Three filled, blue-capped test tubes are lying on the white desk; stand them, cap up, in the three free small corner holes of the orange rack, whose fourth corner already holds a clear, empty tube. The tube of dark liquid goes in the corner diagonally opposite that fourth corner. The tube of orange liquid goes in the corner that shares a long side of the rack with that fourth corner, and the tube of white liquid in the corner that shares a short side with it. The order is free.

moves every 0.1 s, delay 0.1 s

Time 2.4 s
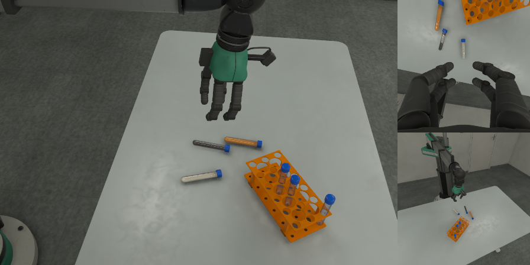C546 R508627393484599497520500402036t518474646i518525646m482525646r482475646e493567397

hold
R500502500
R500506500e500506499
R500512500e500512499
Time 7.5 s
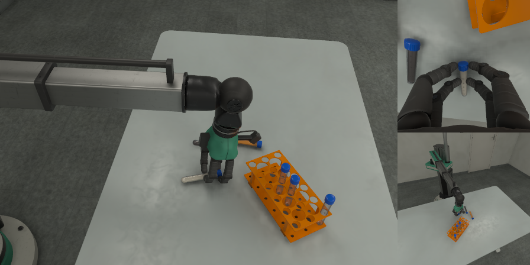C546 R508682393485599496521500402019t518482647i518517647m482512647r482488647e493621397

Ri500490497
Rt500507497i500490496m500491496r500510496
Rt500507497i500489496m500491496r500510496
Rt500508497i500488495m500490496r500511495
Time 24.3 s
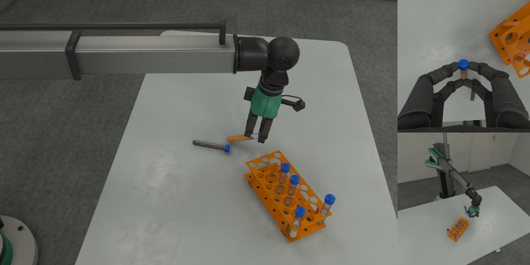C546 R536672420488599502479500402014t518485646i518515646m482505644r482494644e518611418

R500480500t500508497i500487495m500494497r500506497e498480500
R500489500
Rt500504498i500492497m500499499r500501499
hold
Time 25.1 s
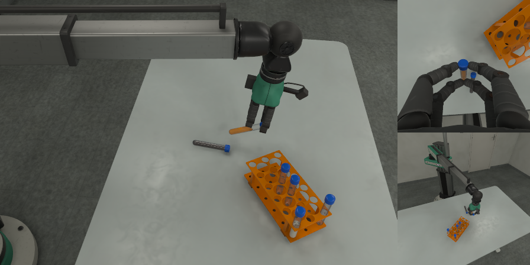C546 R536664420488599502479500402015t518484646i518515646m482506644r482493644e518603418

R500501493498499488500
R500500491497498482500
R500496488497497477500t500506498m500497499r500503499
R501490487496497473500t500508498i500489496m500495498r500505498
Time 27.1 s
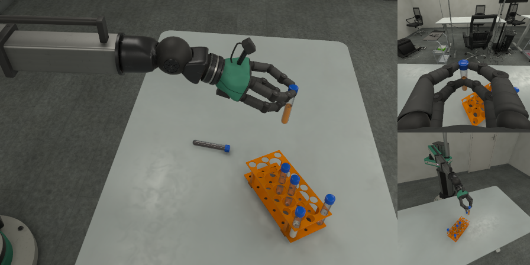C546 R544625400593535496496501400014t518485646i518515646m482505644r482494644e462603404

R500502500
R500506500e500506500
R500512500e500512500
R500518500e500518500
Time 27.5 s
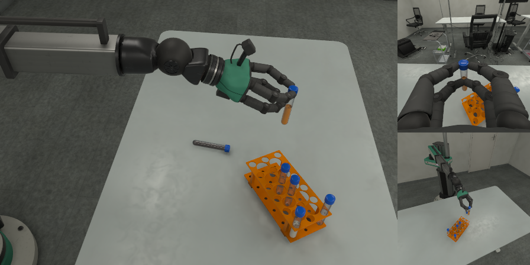C546 R544626400594535496496501400014t518485646i518515646m482505644r482494644e462604404

R500524500e501521500
R500529500e502522500
R500528500e502522500
R500526500e501522500
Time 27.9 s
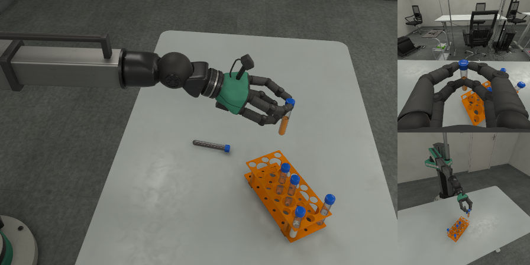C546 R544635400593537496496501400014t518485646i518515646m482505644r482494644e462613404

R500524500e500521500
R500524500e500521500
R500524500e500521500
R500524500e500522500
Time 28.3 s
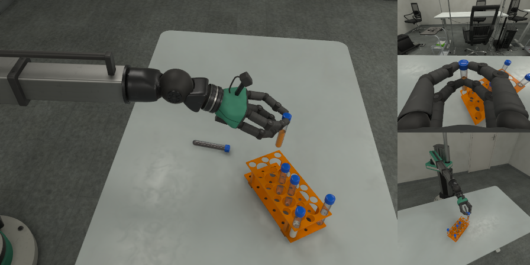C546 R544646400593537496496501400014t518485646i518515646m482505644r482494644e462623404

R500524500e500521500
R500524500e500521500
R500524500e500521500
R500523500e500521500
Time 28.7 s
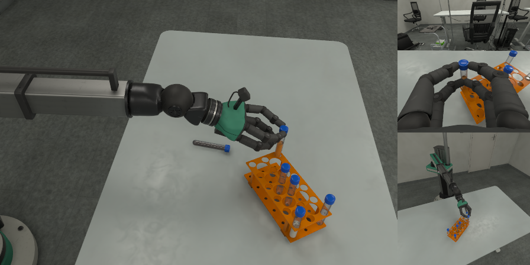C546 R544656400593537496496501400014t518485646i518515646m482505644r482494644e462633404

R500520500e499521500
R500514500e499517500
R500506500e500508500
hold
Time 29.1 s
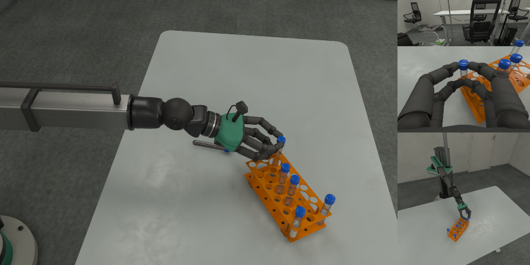C546 R544664400593535496496501400014t518485646i518515646m482505644r482494644e462642404

hold
hold
R499500500t500512495i500484494m500489495r500511495
R498500500t500505498i500493498m500495498r500505498
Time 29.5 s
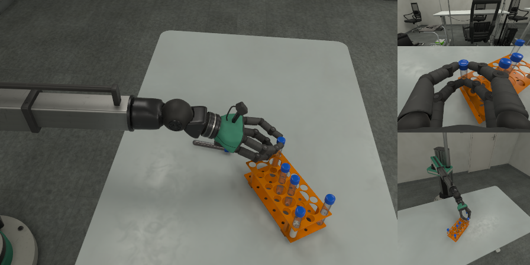C546 R544664400594535496496501400014t518485646i518515646m482505644r482494644e462642404

Rt500499500i500501500m500501500r500499500
Rt500498500i500501500m500502500r500498500
Rt500497500i500503500m500503500r500497500
Rt500496500i500503500m500504500r500496500
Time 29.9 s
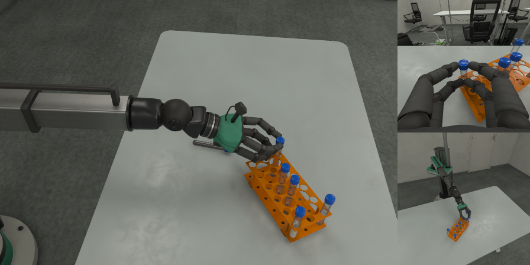C546 R544664400594535496496501400017t518484647i518517646m482507645r482493644e461642404

Rt500492500i500508500m500513501r500488501
Rt500495500i500506500m500513502r500487502
Ri500503500m500511502r500489502
Rm500506501
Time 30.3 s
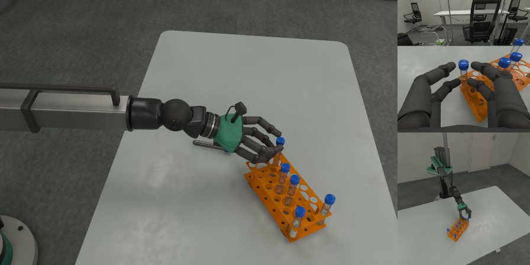C546 R544664400594535496496501400030t518477647i518523646m482517645r482484645e461642404

Rm500503500r500497501
Rm500502500r500498500
hold
Rr500499500
hold
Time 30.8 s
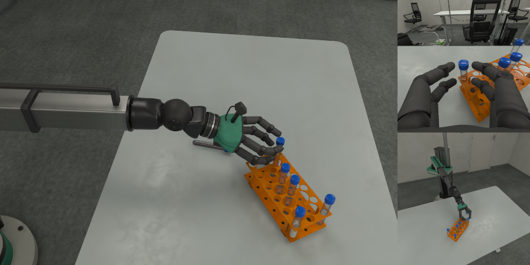C546 R544664400594535496496501400031t518477647i518523646m482523646r482477647e461642404

hold
R500499500
R500493500e500493500
R500486500e500485500
R500478500e500481500
R500474500e499479500
R500473500e499478500
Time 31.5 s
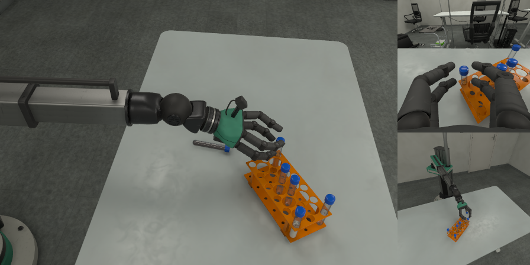C546 R544658400594535496496501400031t518477647i518523646m482523646r482477647e461637404

R500474500e499478500
R500475500e500479500
R500475500e499479500
R500476500e500478500
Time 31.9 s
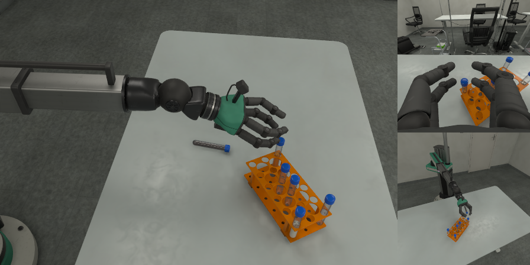C546 R544647400594534496496501400031t518477647i518523646m482523646r482477647e461627404

R500476500e500478500
R500477500e500479500
R500480500e501478500
R500487500e501484500
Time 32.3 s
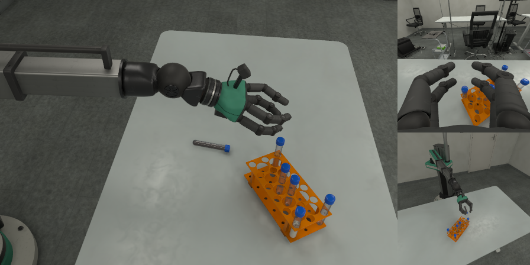C546 R544638400594534496496501400031t518477647i518523646m482523646r482477647e461617404

hold
hold
hold
hold
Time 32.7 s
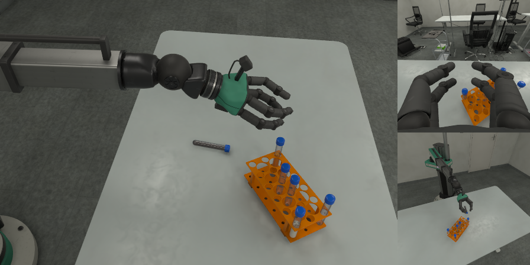C546 R544634400593535496496501400031t518477647i518523646m482523646r482477647e461613404

R497506501500500503500
R494515503501501508500
R488527507502502515500
R484538510503503521500
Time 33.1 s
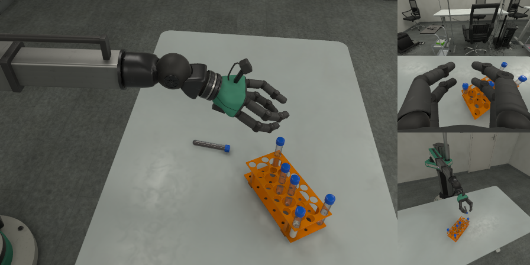C546 R542639401590543496495501400031t518477647i518523646m482523646r482477647e461613405

R482542511504503525500
R481542511505503526500
R481539511505503527500
R481535511504503528500
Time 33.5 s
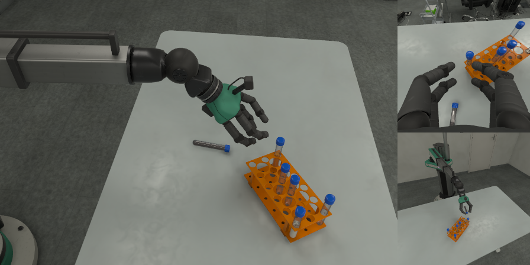C546 R533658406568573495489504401031t518477647i518523646m482523646r482477647e465613409

R482531511504504528500
R482527512505504528500
R483522512505503528500i500501500
R484515511505503529500
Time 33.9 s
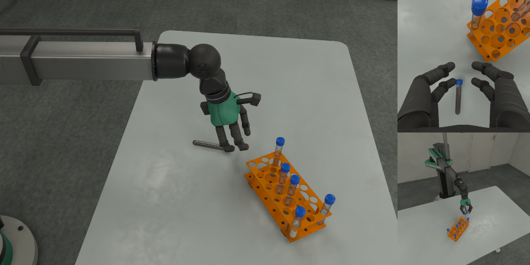C546 R523671411532595498482504402031t518477647i518523646m482523646r482477647e476613412

R484508511504504529500
R485503510504503527500
R490499508503502520500
R495498504502502512500
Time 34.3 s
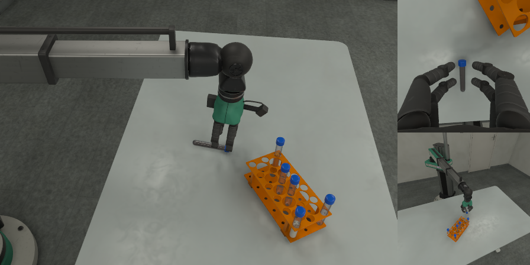C546 R515674416493600502476501403031t518477647i518524646m482523646r482477647e493613414

R497498502501501506500
R499499500501500502500
hold
hold
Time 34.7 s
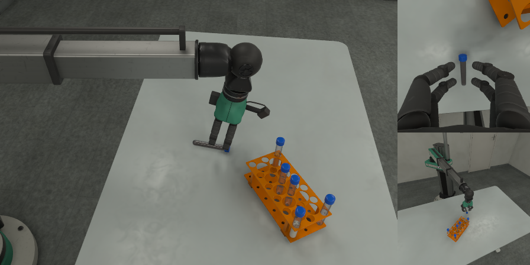C546 R514673416485599504475500403031t518477647i518524646m482523646r482477647e498613414

R501501500
R501506500e500506501
R500513500e500513501
R500519500e500519501
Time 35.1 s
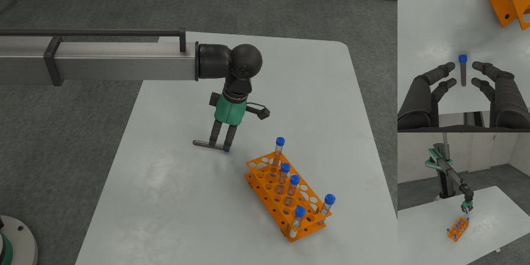C546 R514675416485599504475500403031t518477647i518524646m482523646r482477647e498614414

R500520500e500520500
R500515500e500515500
hold
hold
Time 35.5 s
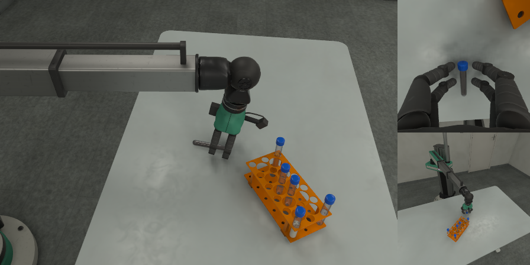C546 R514682416485599504475500403031t518477647i518524646m482523646r482477647e498621414

Rt500501500i500499500m500499500r500501500
Rt500505500i500495500m500495500r500505500
hold
Rt500505500i500495500m500495500r500505500
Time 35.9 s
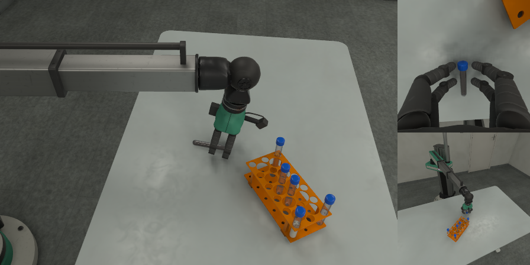C546 R514682416485599504475500403027t518479647i518522647m482521646r482479647e498621414

Rt500505500i500495500m500495500r500505500
Rt500505500i500495500m500495500r500505500
Rt500505500i500495500m500495500r500505500
Rt500500499i500500499m500495500r500505500
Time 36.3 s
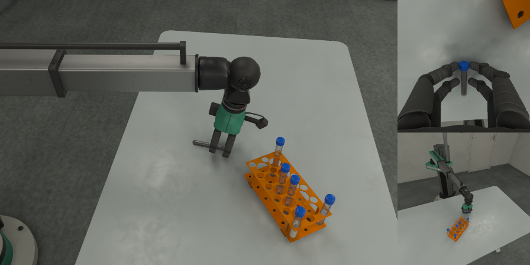C546 R514682416485599504475500403018t518484647i518518647m482515646r482485647e498621414

Rt500499499i500500499m500495500r500505500
Rm500495500r500505500
Rt500504499i500495499m500497499r500504499
Rt500508498i500490497m500492496r500509496
